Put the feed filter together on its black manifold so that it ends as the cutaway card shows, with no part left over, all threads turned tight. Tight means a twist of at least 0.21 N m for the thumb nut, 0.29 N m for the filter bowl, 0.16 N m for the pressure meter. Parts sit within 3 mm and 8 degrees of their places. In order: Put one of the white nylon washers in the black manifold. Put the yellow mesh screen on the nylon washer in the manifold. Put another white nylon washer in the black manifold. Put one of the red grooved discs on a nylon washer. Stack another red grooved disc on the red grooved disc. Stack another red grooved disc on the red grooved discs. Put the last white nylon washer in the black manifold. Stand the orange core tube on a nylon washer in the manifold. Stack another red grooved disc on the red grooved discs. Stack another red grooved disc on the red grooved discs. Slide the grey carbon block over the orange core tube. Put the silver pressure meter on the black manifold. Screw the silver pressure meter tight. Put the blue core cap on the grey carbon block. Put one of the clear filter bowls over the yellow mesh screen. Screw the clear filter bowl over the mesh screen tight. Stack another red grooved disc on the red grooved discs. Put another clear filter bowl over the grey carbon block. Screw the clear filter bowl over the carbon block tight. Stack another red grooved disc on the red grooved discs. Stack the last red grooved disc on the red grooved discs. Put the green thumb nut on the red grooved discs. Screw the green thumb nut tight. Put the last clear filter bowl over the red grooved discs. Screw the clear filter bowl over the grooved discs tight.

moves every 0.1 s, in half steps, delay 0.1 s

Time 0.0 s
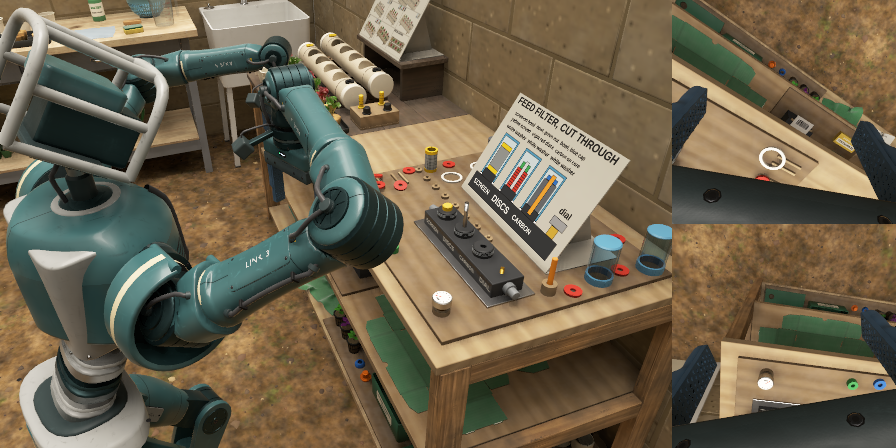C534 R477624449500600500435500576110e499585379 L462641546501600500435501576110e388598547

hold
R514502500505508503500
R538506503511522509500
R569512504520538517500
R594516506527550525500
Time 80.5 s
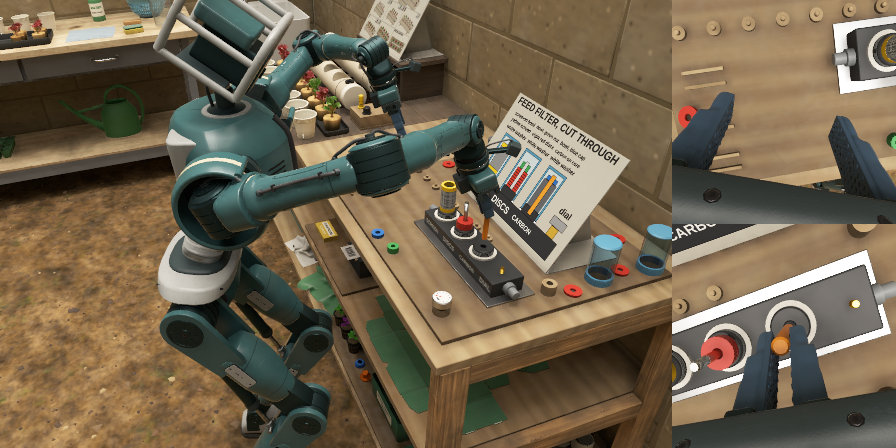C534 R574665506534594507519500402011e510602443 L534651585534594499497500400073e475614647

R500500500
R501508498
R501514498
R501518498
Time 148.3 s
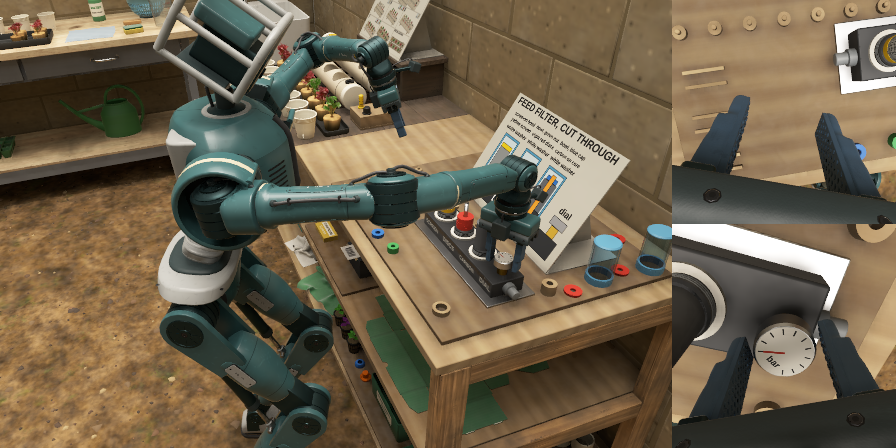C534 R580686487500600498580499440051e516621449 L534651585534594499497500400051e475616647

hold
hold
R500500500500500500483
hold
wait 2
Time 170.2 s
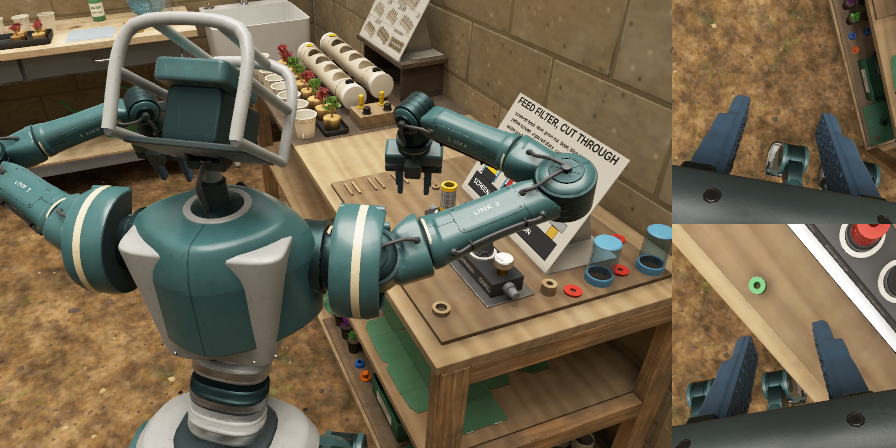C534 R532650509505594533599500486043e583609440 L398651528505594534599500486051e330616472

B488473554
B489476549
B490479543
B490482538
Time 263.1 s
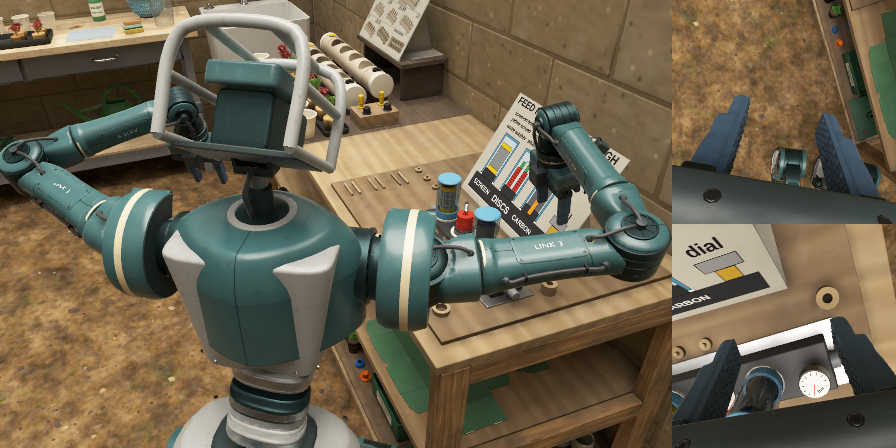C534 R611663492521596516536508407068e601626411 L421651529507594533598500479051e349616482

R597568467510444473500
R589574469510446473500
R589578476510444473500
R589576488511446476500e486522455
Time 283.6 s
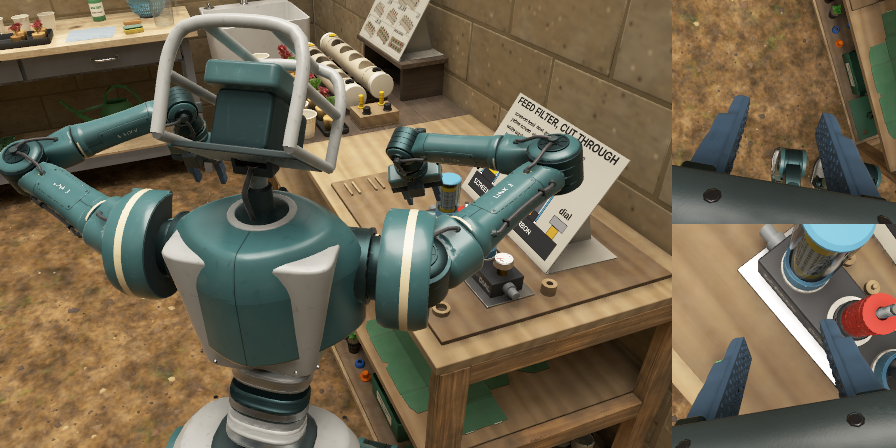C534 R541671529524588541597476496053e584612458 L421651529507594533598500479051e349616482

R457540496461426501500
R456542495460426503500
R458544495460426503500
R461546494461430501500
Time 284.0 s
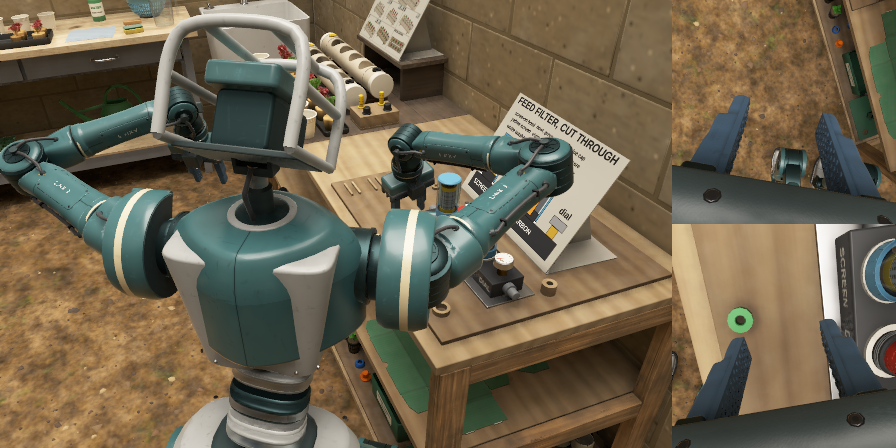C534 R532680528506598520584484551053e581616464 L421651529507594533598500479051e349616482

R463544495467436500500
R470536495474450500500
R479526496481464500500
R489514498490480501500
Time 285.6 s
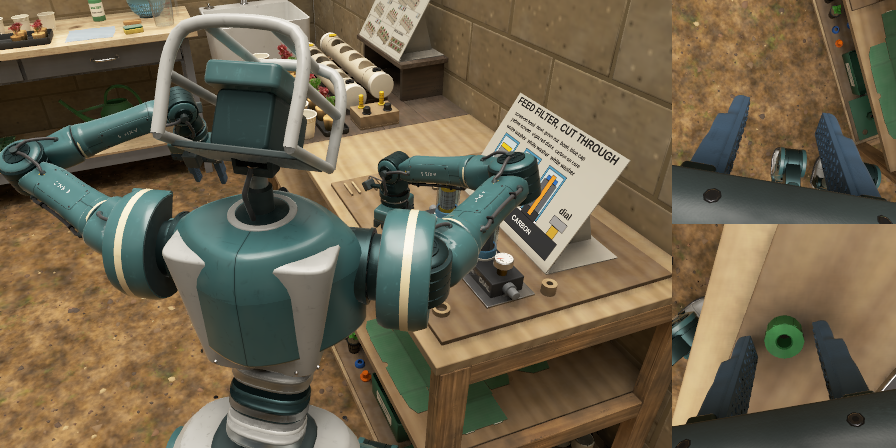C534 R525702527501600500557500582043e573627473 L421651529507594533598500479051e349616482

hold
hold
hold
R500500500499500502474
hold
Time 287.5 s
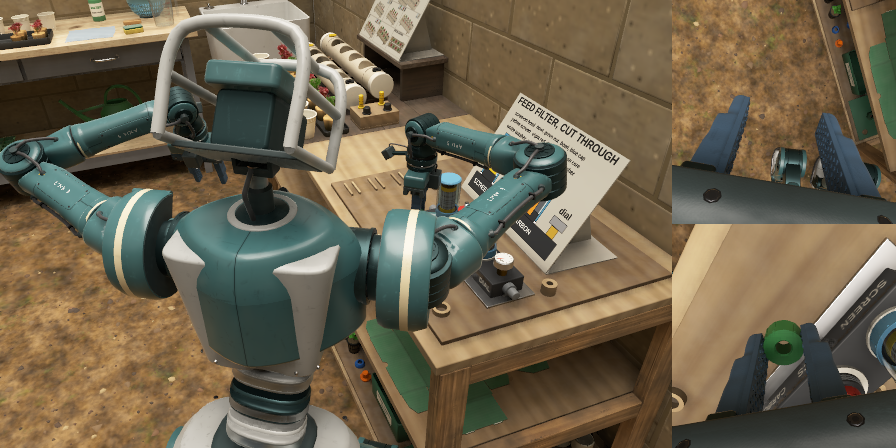C534 R543674527500600500533500594026e583617462 L421651529507594533598500479051e349616482

R604446501498468499500
R602464501500470500500
R584480499500476500500
R559490500501484498500
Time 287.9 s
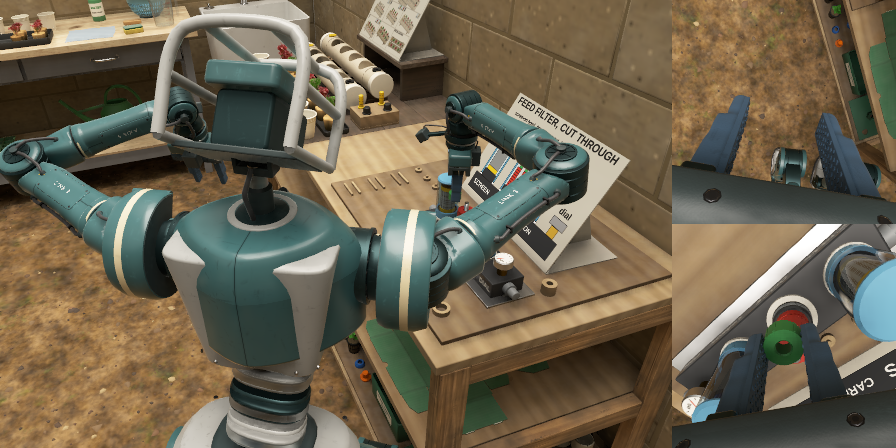C534 R563665526499600500513500599026e587615455 L421651529507594533598500479051e349616482

R531496501499492497500
R512498500
hold
hold
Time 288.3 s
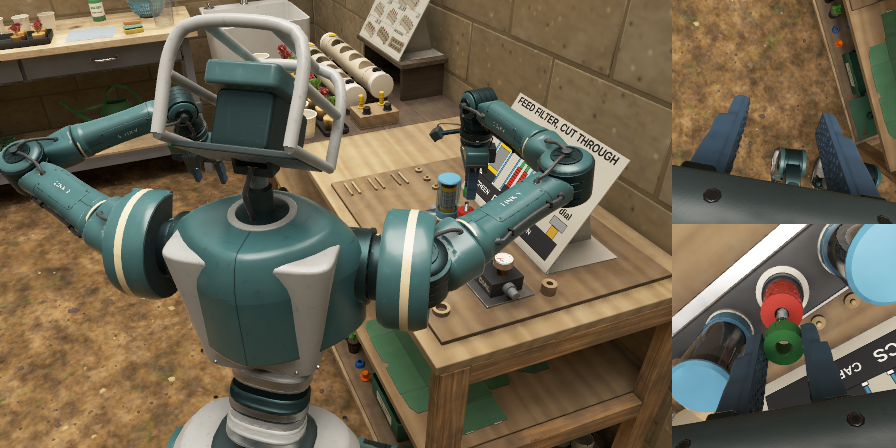C534 R567665526500600500509500600026e588616454 L421651529507594533598500479051e349616482

hold
R497504501
R496510500
R496512500
R497512501
R497512501
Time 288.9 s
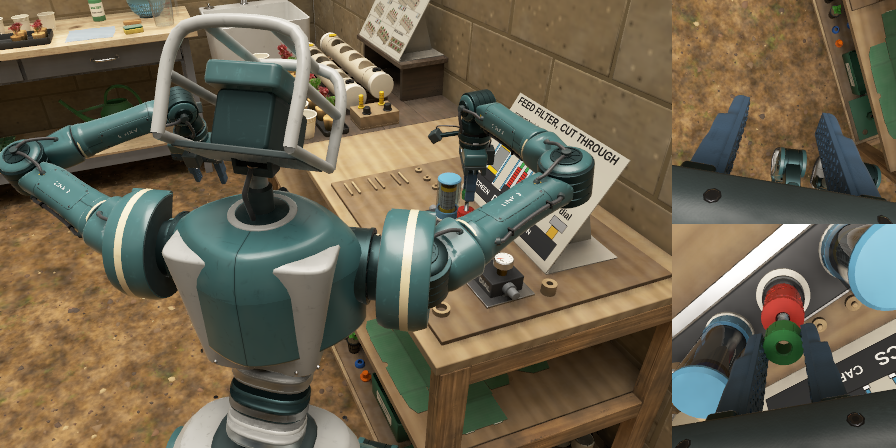C534 R567667526500600500509500600026e588616454 L421651529507594533598500479051e349616482

R498512499
R498510499
R500510500
R500512500
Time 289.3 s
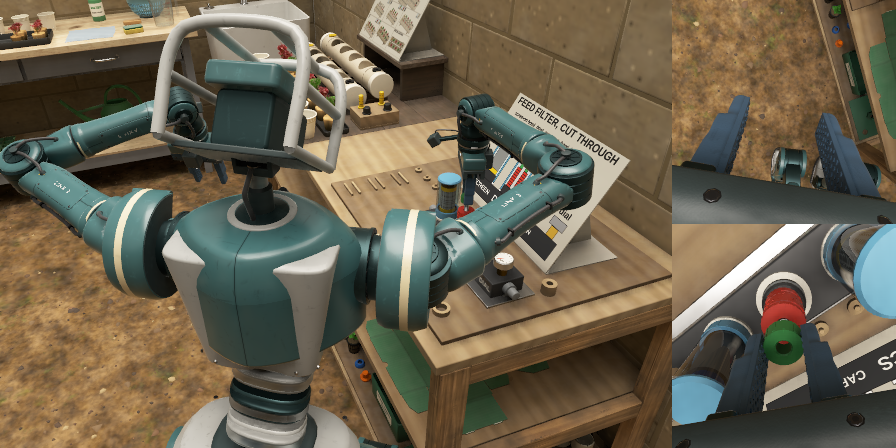C534 R566669526500600500509500600026e588617454 L421651529507594533598500479051e349616482

R500512500
R500514500
R500514500
R498512499
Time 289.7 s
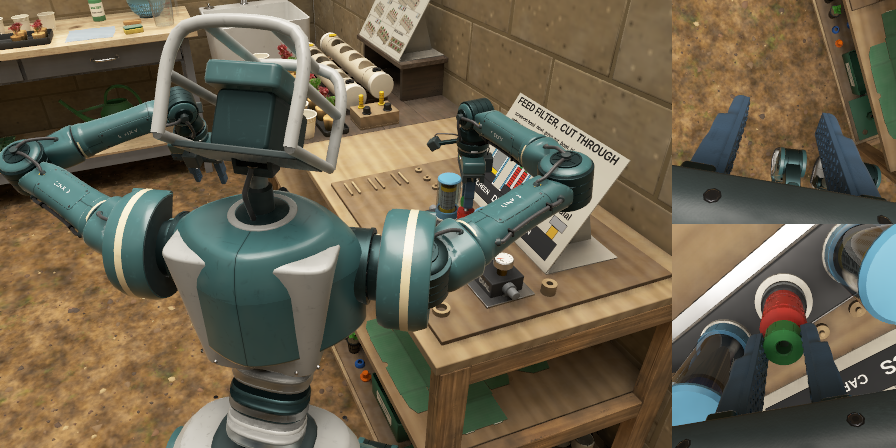C534 R566671526500600500509500600026e588618454 L421651529507594533598500479051e349616482

R498510499
R498506499
R500500500
hold
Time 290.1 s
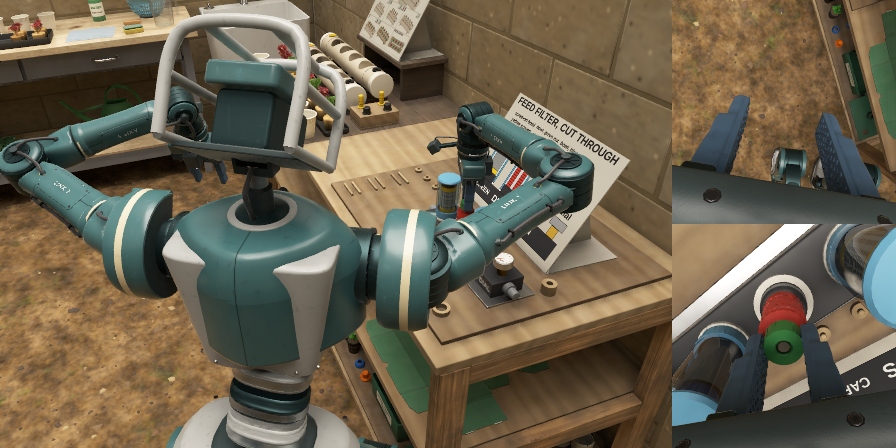C534 R567673526500600500509500600026e588619454 L421651529507594533598500479051e349616482

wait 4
R498500499502548501500
R497500501502598501500
R497500501500620500500
R497500501500622500500e498492499
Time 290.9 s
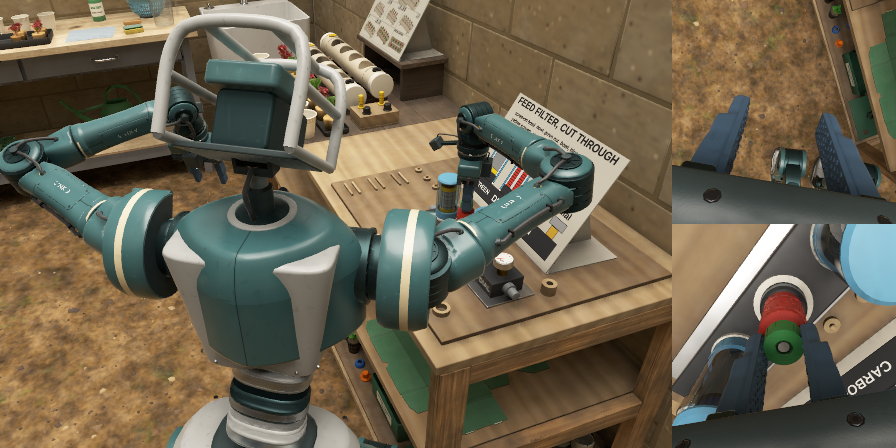C534 R567673526500600500560500580026e588619454 L421651529507594533598500479051e349616482

R497500501502624501500
R497500501502624501500
R497500501500624500500
R497500501500622500500e497490501
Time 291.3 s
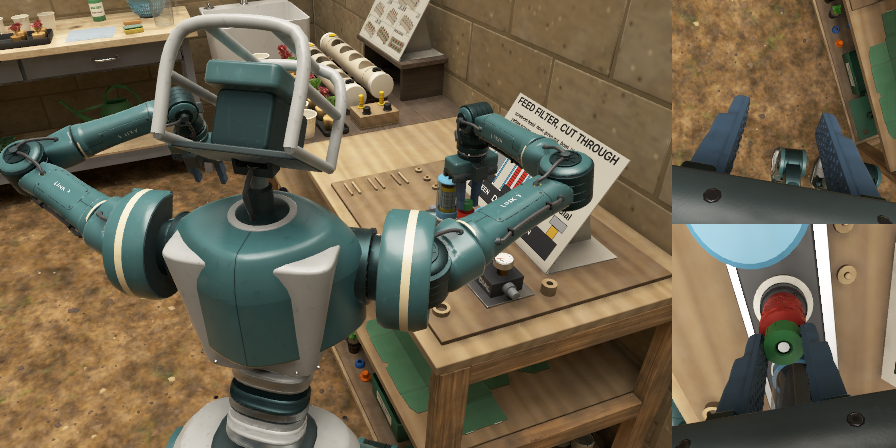C534 R566673526500600500599500514026e588617454 L421651529507594533598500479051e349616482

R499500502502622501500
R499500502500622500500
R499500502500622500500
R499500502500624500500e498490499
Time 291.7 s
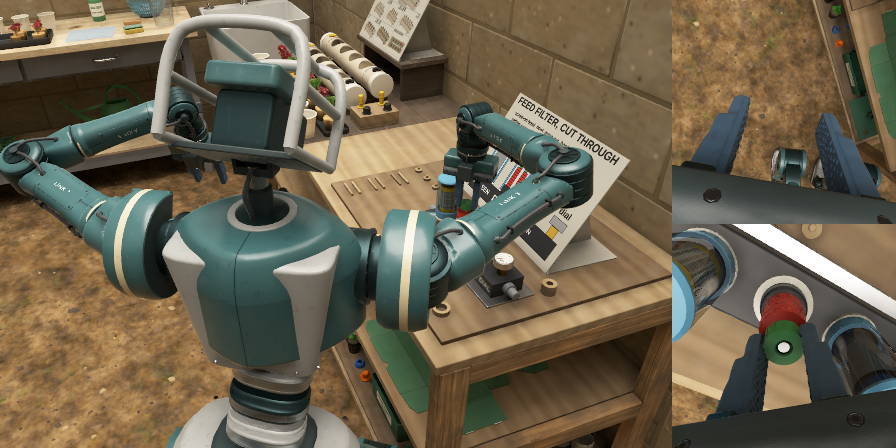C534 R566673526500600500574500432026e588616454 L421651529507594533598500479051e349616482

R500500500500622500500
R498500499500622500500
R498500499500622500500
R498500499500624500500e497490501
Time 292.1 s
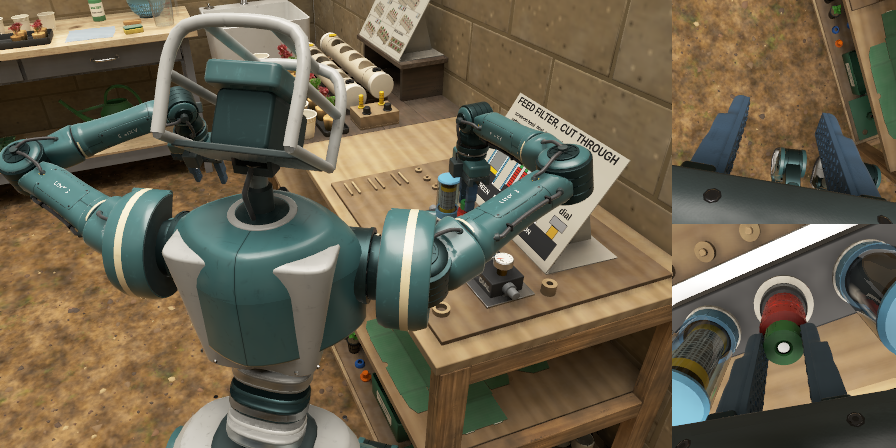C534 R566673526500600500483500401026e588614454 L421651529507594533598500479051e349616482

R498500499500622500500
R498500499500616500500
R498500499500574500500
hold
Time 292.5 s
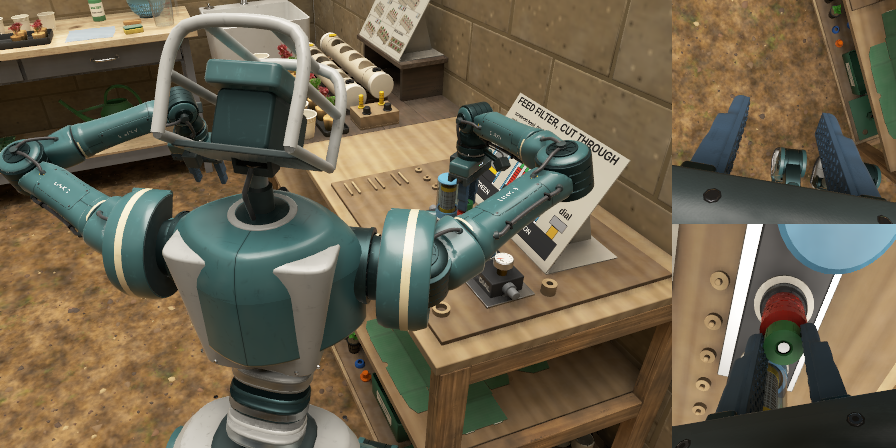C534 R566673527500600500422500437026e587613454 L421651529507594533598500479051e349616482

hold
hold
R497500498500500500511
hold
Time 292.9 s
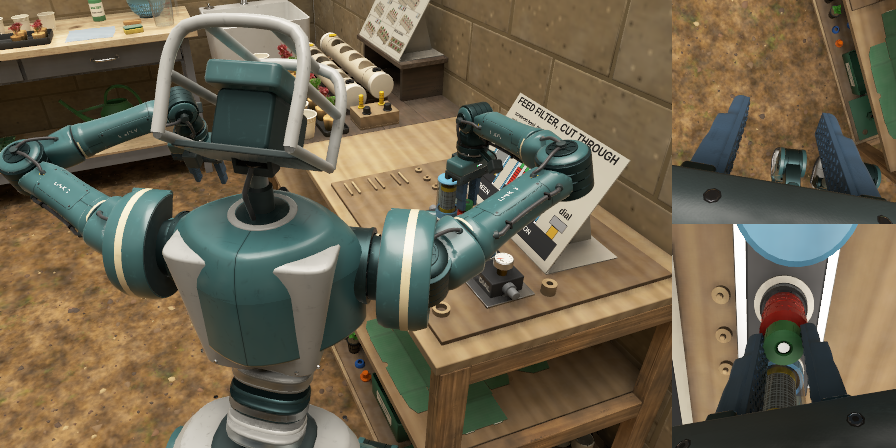C534 R566673527500600500419500442027e587613454 L421651529507594533598500479051e349616482

hold
hold
R502500501500472500500
R502500501500426500500e499500502
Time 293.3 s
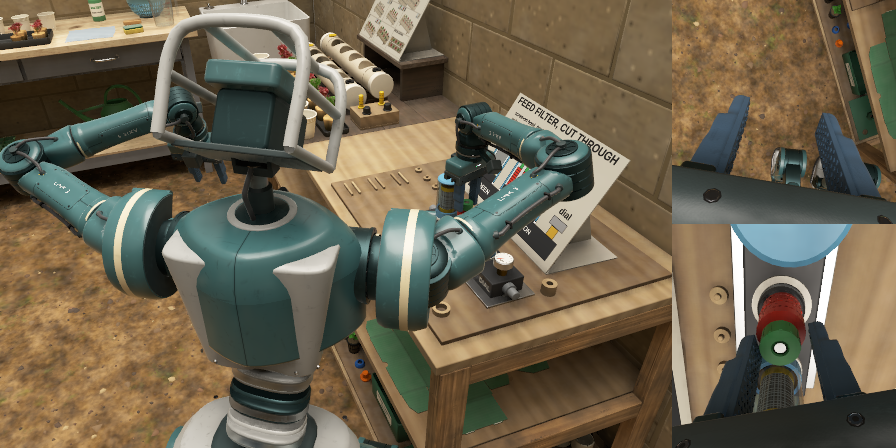C534 R566673526500600500423500436037e587613454 L421651529507594533598500479051e349616482

R501500498500392500500
R500500500500380500500
R500500500500378500500
R500502500500378500500
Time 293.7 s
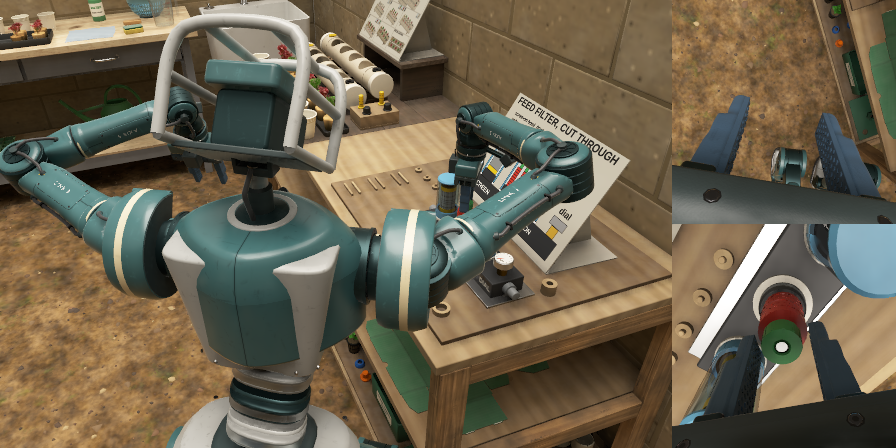C534 R566673526500600500483500401037e587614454 L421651529507594533598500479051e349616482

R500500500501378498500
R500500500501378498500e500500500
R500500500500378500500
R500500500500378500500
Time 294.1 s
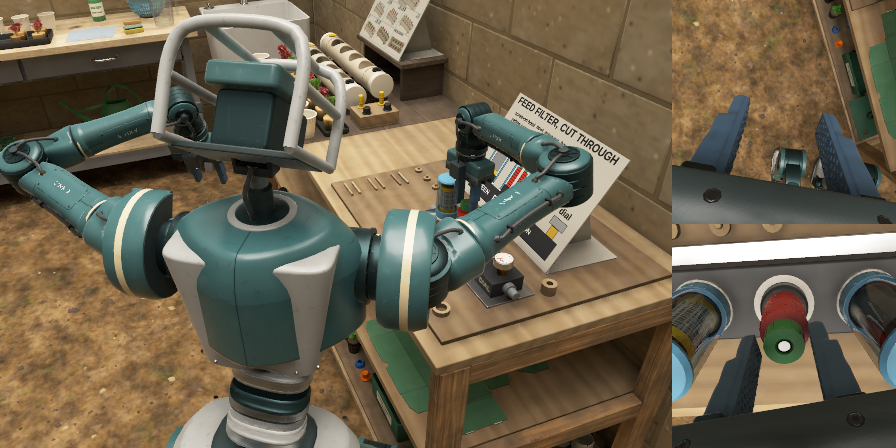C534 R566673526500600500566500425037e588615454 L421651529507594533598500479051e349616482

R501500498500378500500
R502500501500378500500
R500500500500378500500
R499500502500378500500e500502500
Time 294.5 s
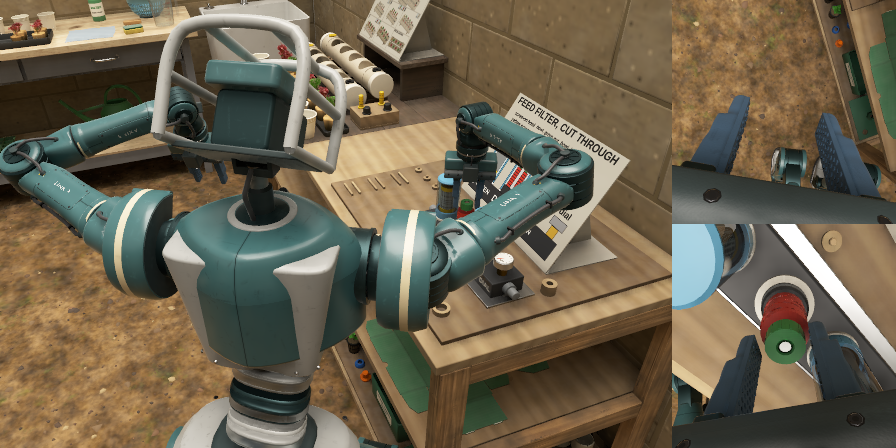C534 R566673526500600500600500502037e588618454 L421651529507594533598500479051e349616482

R500500500500378500500
R500500500500378500500
R500500500500378500500
R500500500500378500500
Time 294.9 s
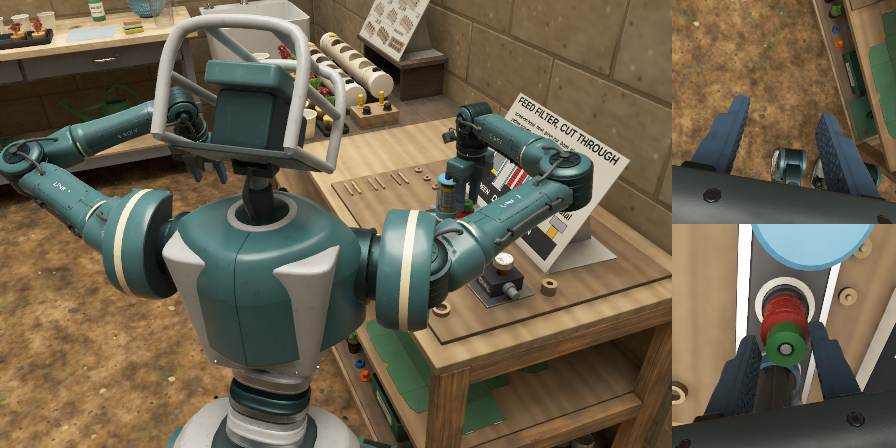C534 R566673526500600500561500579037e588619454 L421651529507594533598500479051e349616482

R500500500500378500500e500500500
R500500500500378500500
R500500500500378500500
R500500500500378500500
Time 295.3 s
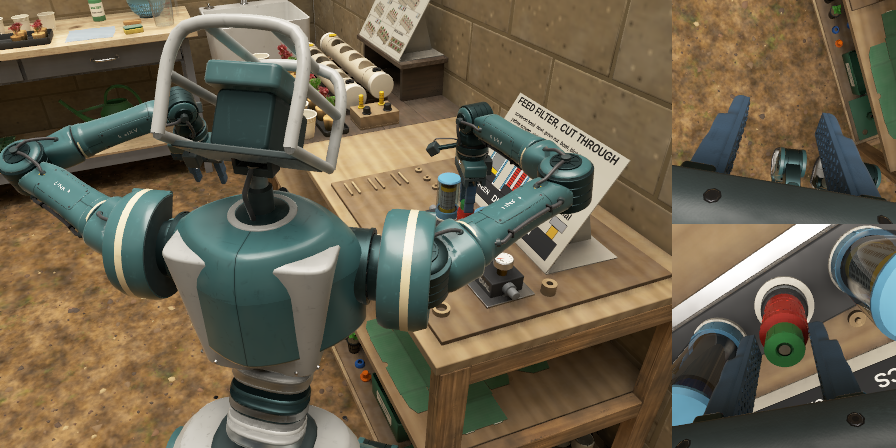C534 R566673526500600500478500598037e589620454 L421651529507594533598500479051e349616482

R500500500500378500500
R500500500500378500500
R500500500500376500500e500498500
R500500500500378500500
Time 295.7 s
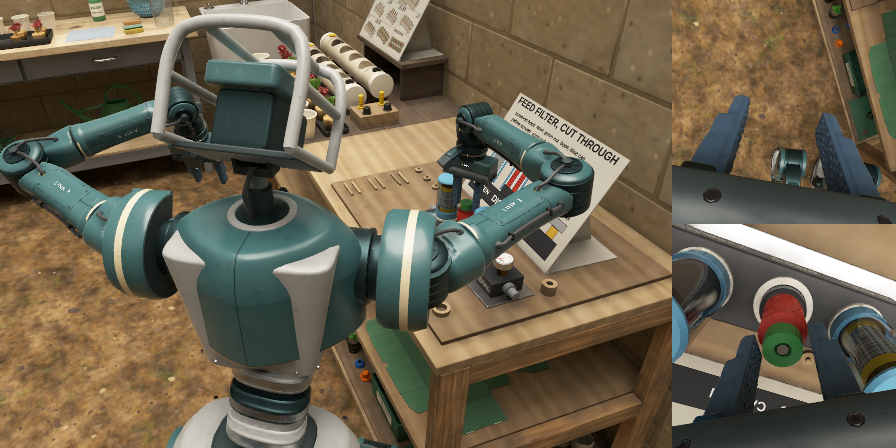C534 R566673526500600500410500544037e589621454 L421651529507594533598500479051e349616482

R500500500500406500500
R500500500500452500500
hold
R500500500
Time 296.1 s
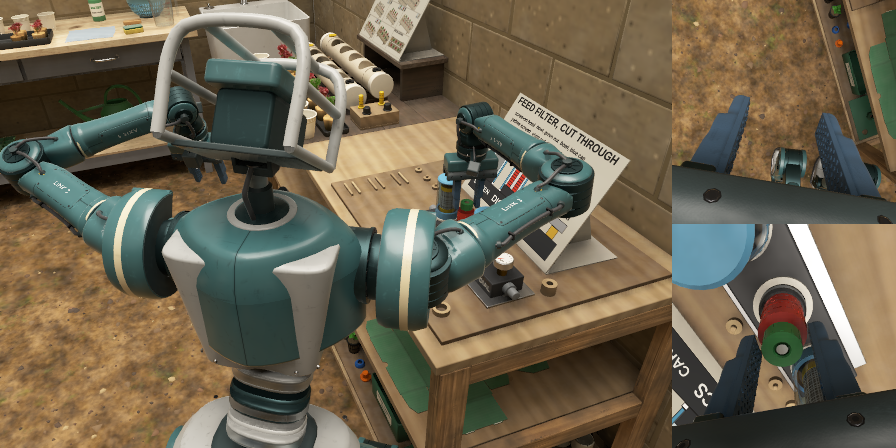C534 R566673526500600500400500491037e589621454 L421651529507594533598500479051e349616482

hold
R500500500500500500480
R500500500
hold
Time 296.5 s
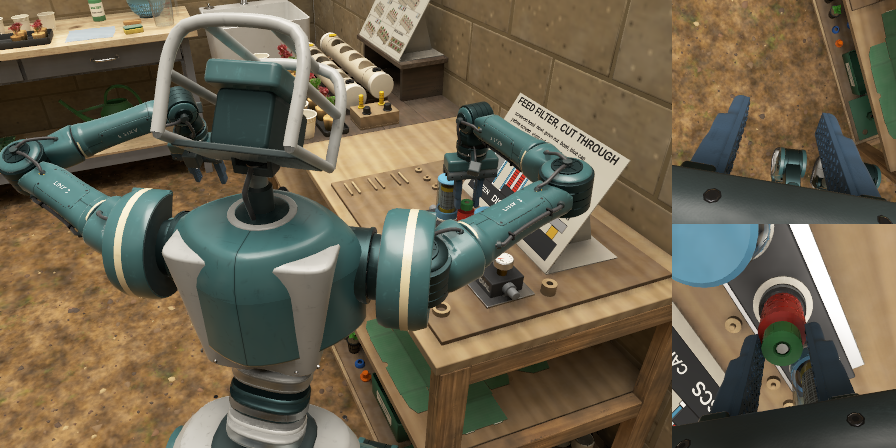C534 R566673526500600500400500492027e589621454 L421651529507594533598500479051e349616482

hold
hold
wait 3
R497500501500550500500
R497500501500598500500
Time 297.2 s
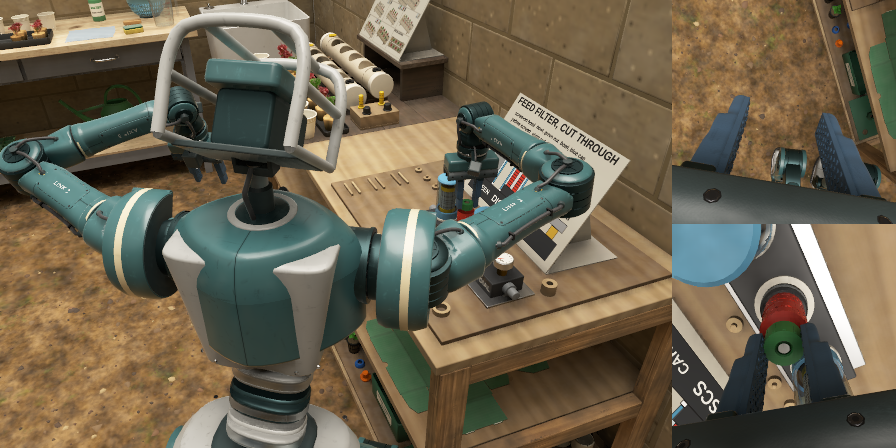C534 R566673526500600500400500504026e589621454 L421651529507594533598500479051e349616482

R497500501500622500500
R497500501500624500500e498490499
R497500501500624500500
R497500501500624500500
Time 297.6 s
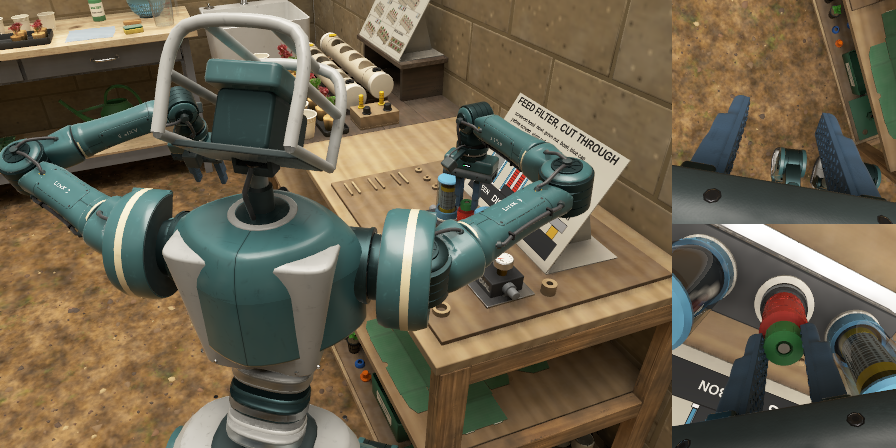C534 R566673526500600500431500572026e588620455 L421651529507594533598500479051e349616482

R497500501502622501500
R497500501502622501500
R497500501502624501500e499488497
R497500501502622501500
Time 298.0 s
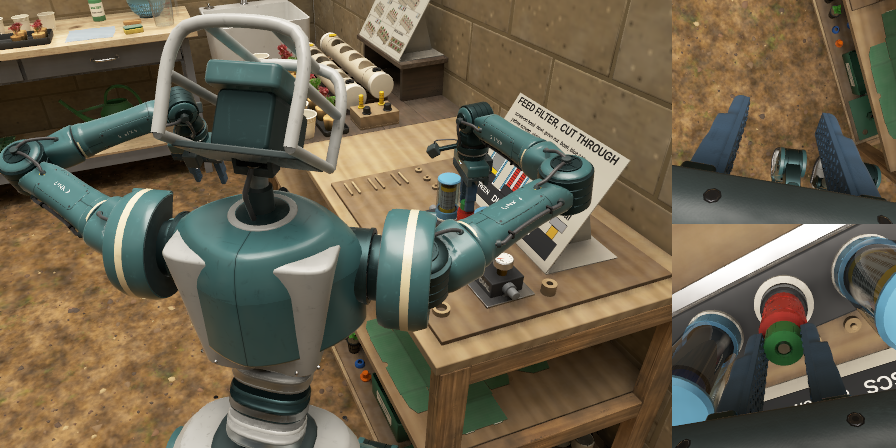C534 R566673526500600500523500597026e588619454 L421651529507594533598500479051e349616482

R497500501502622501500
R497500501502622501500
R497500501500622500500
R497500501500622500500
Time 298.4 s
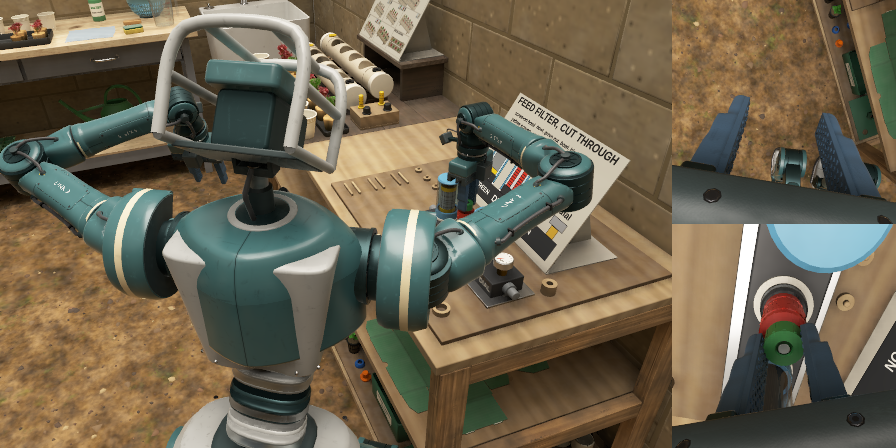C534 R566673526500600500590500544026e588618454 L421651529507594533598500479051e349616482

R497500501502622501500e499490497
R497500501500624500500
R497500501500622500500
R497500501500622500500
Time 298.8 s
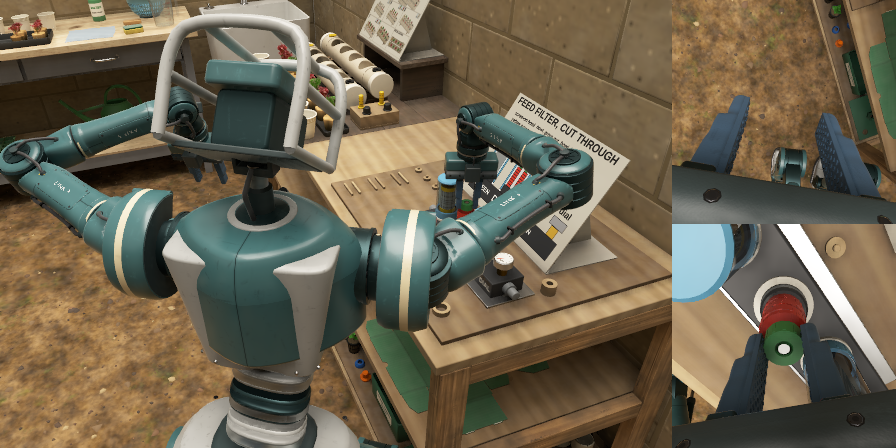C534 R566673526500600500595500469026e588617454 L421651529507594533598500479051e349616482

R498500499500622500500e498490499
R498500499500622500500
R497502501500622500500
R497502501500622500500
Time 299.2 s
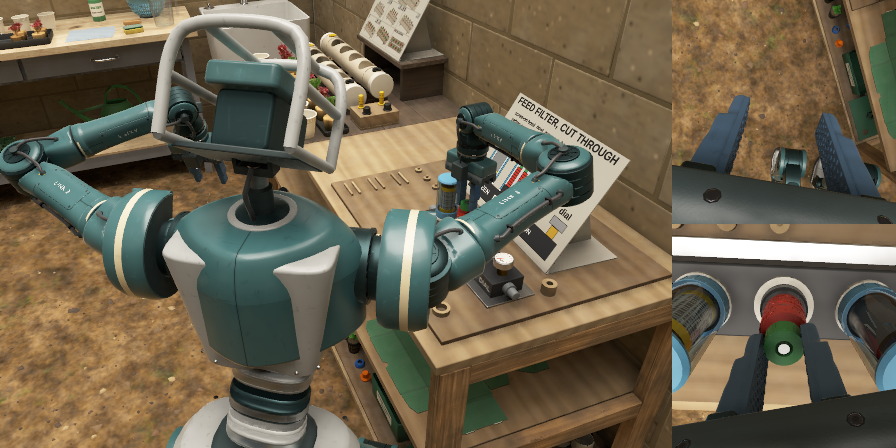C534 R566673526500600500537500407026e588615454 L421651529507594533598500479051e349616482

R496502500500622500500e497490501
R497502498500622500500
R497502498500622500500
R497502498500614500500
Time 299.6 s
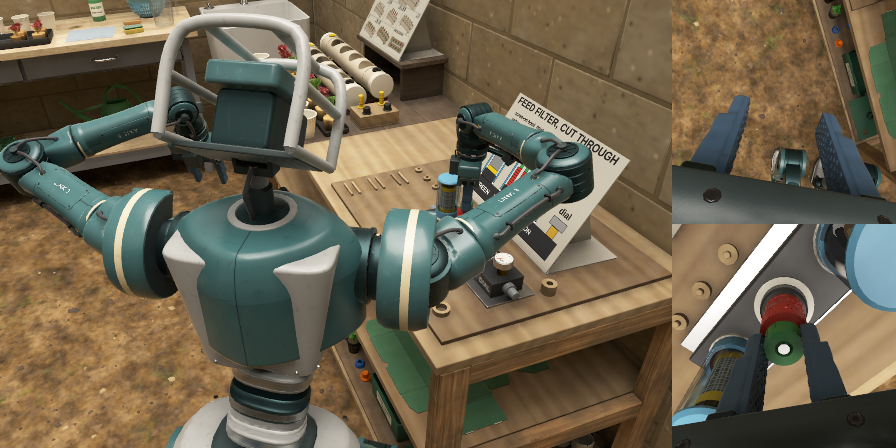C534 R566673526500600500452500412026e587613454 L421651529507594533598500479051e349616482

R496502500500574500500
R496502500500528500500
hold
R497502498500500500500
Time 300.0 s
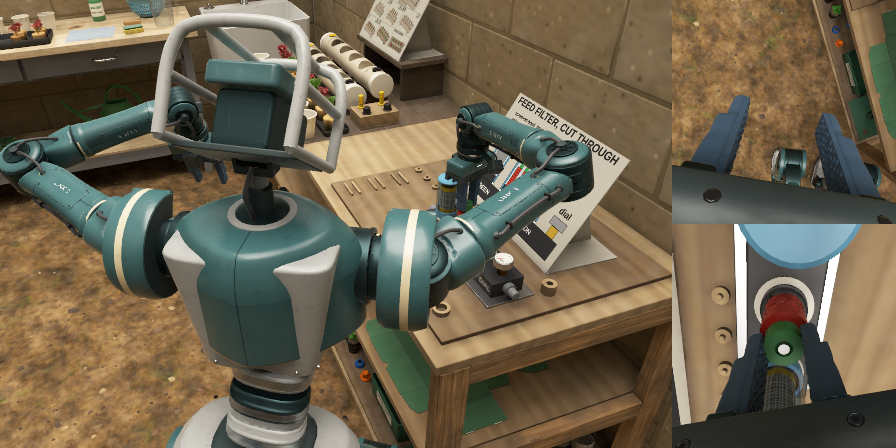C534 R566673526500600500419500441026e587613454 L421651529507594533598500479051e349616482

hold
R500500500
hold
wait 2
R500500500500500500511
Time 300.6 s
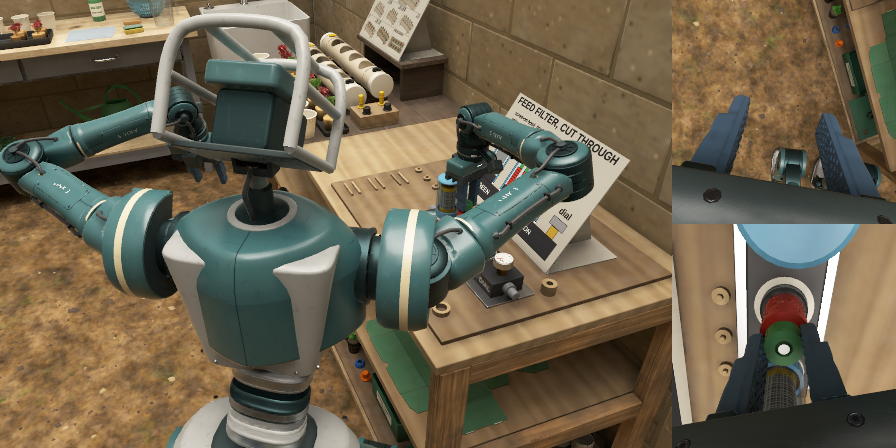C534 R566673526500600500419500441026e587613454 L421651529507594533598500479051e349616482

hold
hold
R500500500
R500500500500496500500
R498500499500460500500
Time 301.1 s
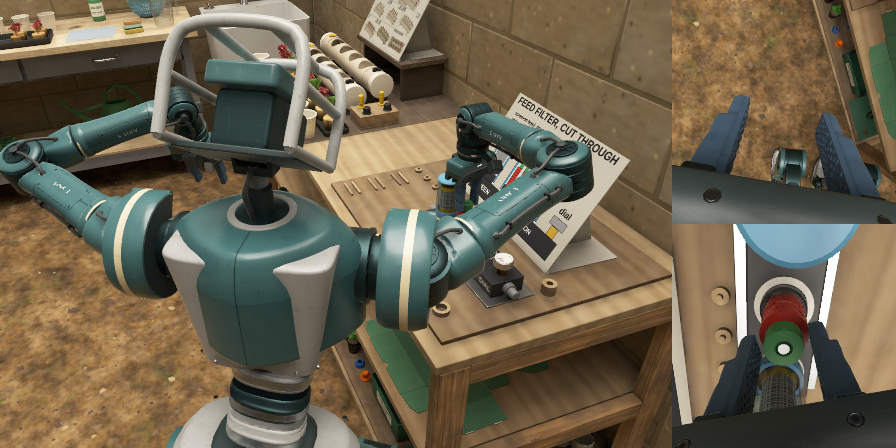C534 R566673526500600500419500441037e587613454 L421651529507594533598500479051e349616482

R498500499500414500500
R498502499500386500500
R500502500500378500500
R500500500500378500500
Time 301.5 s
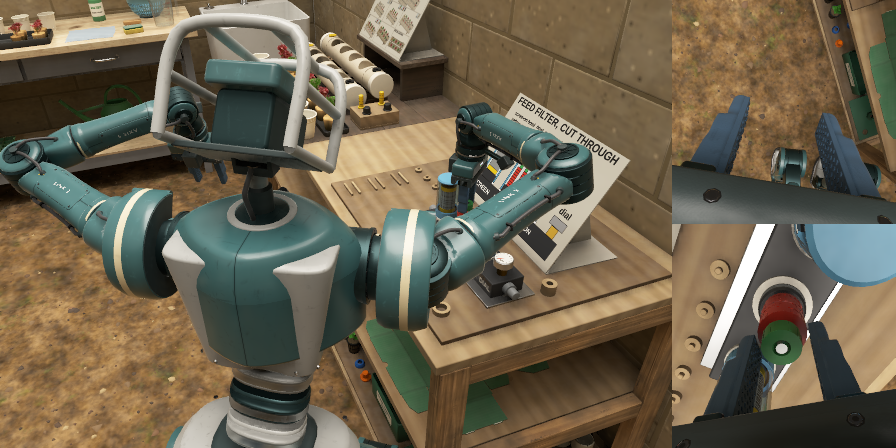C534 R566673526500600500479500402037e588615454 L421651529507594533598500479051e349616482

R500500500500378500500e500502500
R502500501500378500500
R499498502500378500500
R500500500500378500500
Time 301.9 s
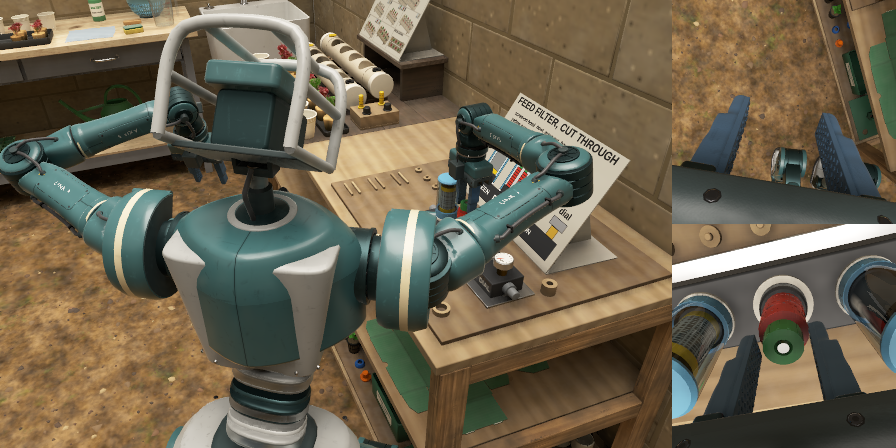C534 R566673526500600499554500416037e588616455 L421651529507594533598500479051e349616482

R500500500502378501500
R500500500500380500500
R500500500501380498500e501500498
R500500500500378500500
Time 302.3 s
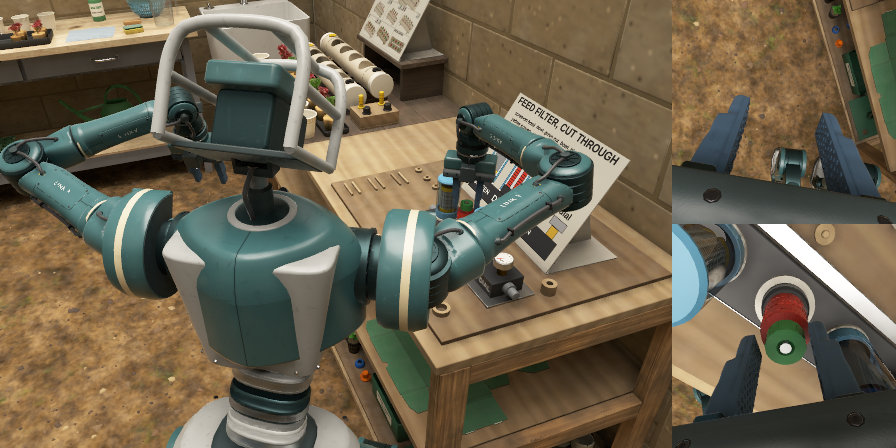C534 R566673526500600500599500487037e588618454 L421651529507594533598500479051e349616482

R500500500500378500500
R500500500500378500500
R500500500500376500500
R500500500500378500500e501502498
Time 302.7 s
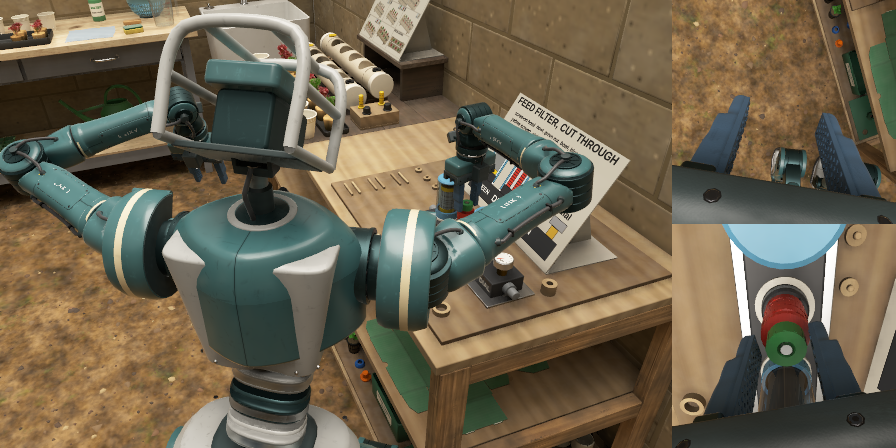C534 R566673526500600500573500569037e588619454 L421651529507594533598500479051e349616482

R500500500500378500500
R500500500500380500500
R500500500500378500500
R502500501500378500500
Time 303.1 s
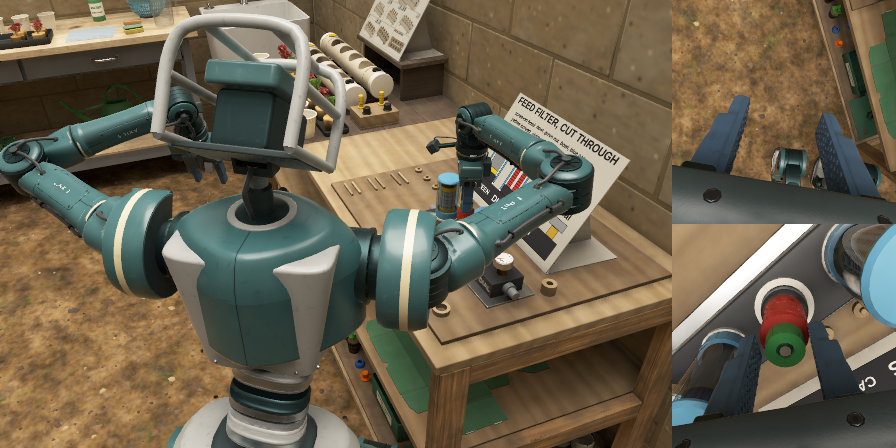C534 R566673526500600500483500598037e589620454 L421651529507594533598500479051e349616482

R500500500500376500500e500500500
R500500500500378500500
R500500500500380500500
R500500500500380500500
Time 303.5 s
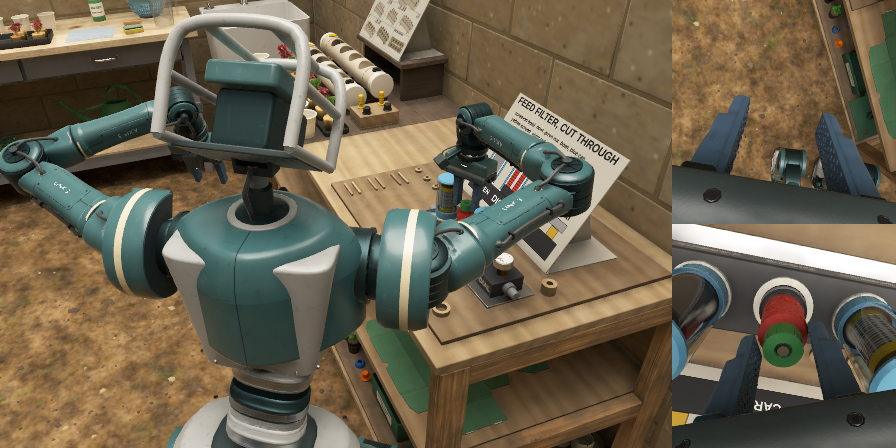C534 R566673526500600500418500558037e589621454 L421651529507594533598500479051e349616482

R500500500500380500500
R500500500500418500500
R500500500500464500500
hold
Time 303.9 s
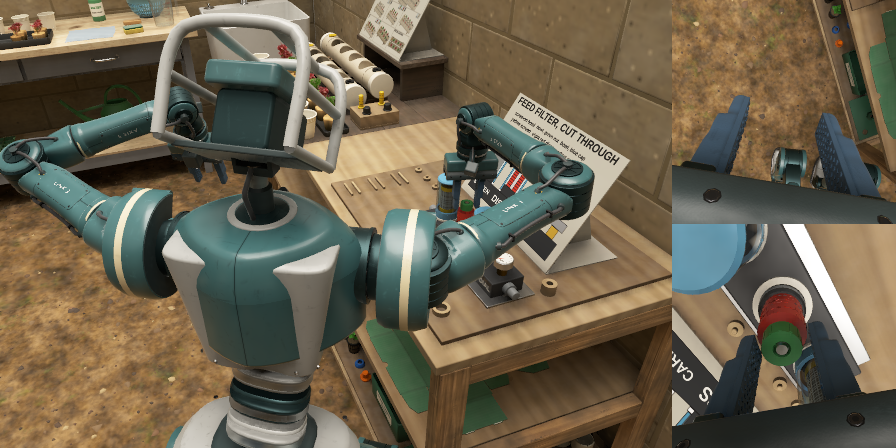C534 R566673526499600500400499493037e589622454 L421651529507594533598500479051e349616482

hold
R500500500500502500480
hold
hold
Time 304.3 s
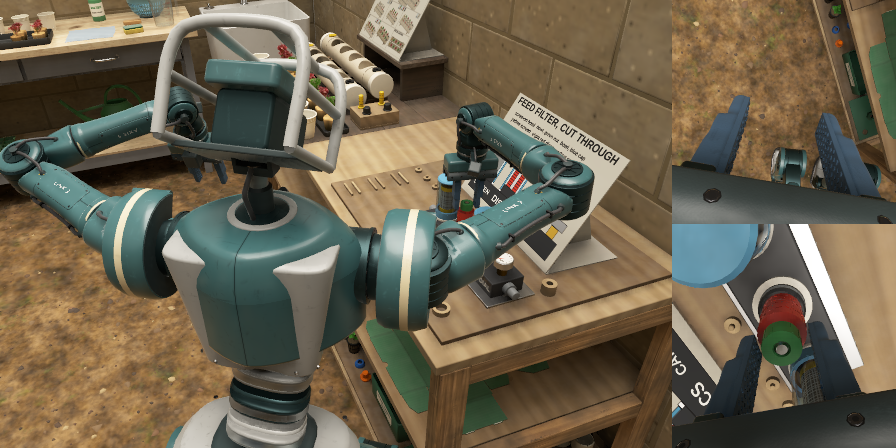C534 R566673526499600500400499492031e589622454 L421651529507594533598500479051e349616482

hold
hold
hold
R498500499500548500500e498492503
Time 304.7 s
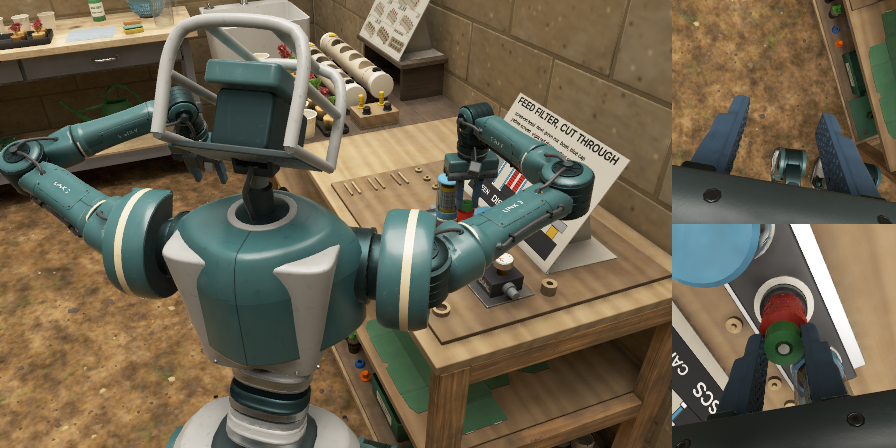C534 R566673526500600500400500492026e589622454 L421651529507594533598500479051e349616482

R498500499500598500500
R497500501500620500500
R497500501500622500500
R497500501500622500500e498490499
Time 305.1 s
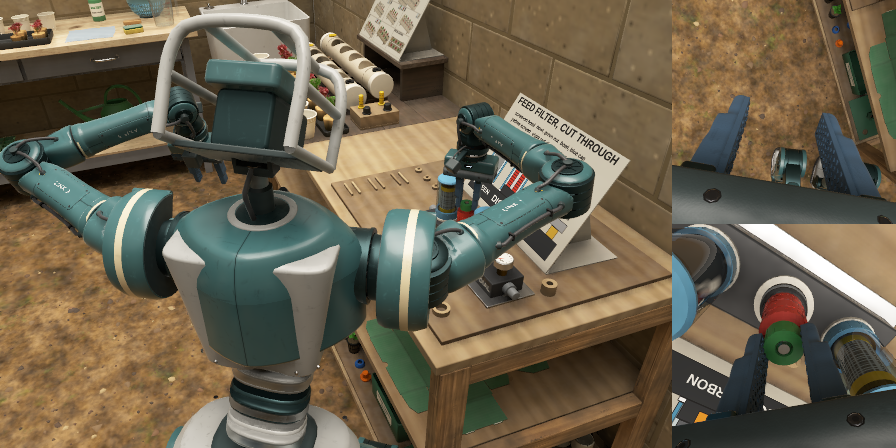C534 R566673526500600500423500564026e589621454 L421651529507594533598500479051e349616482

R497500501499622502500
R497500501499622502500
R497500501500624500500
R497500501500624500500
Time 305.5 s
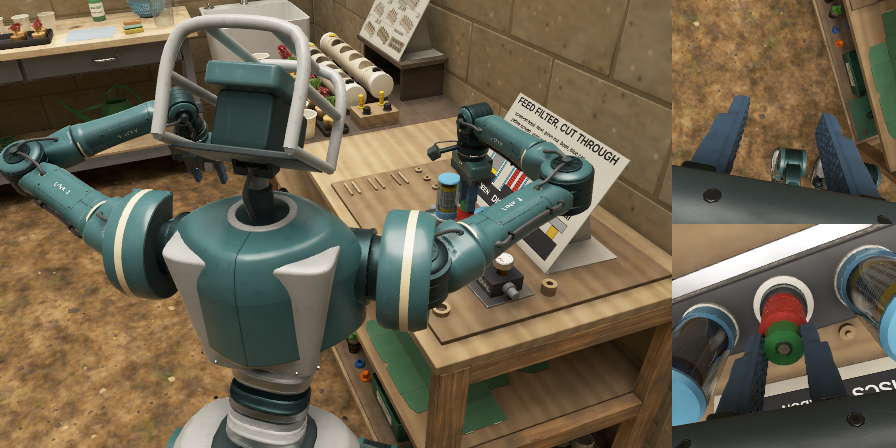C534 R566673526500600500500500600026e589620454 L421651529507594533598500479051e349616482

R497500501499622502500e499492497
R497500501499620502500
R497500501500622500500
R497500501500622500500
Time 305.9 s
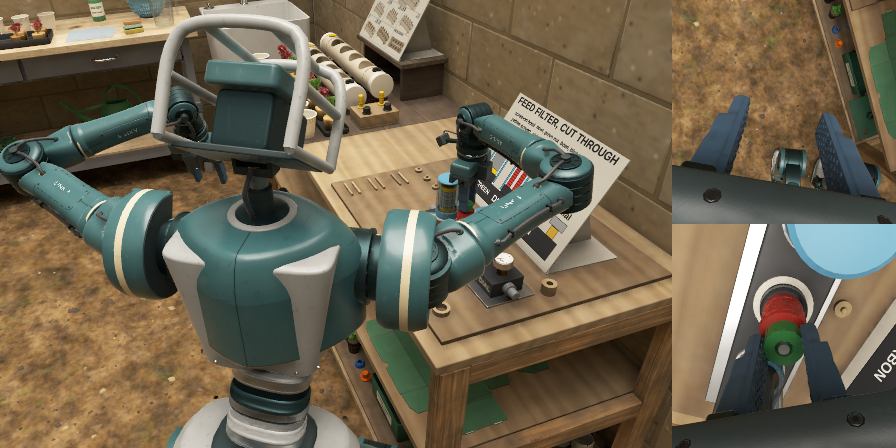C534 R566673526501600500584500554026e588619454 L421651529507594533598500479051e349616482

R497500501502622501500
R497500501502622501500e499488497
R497500501500622500500
R497500501500622500500
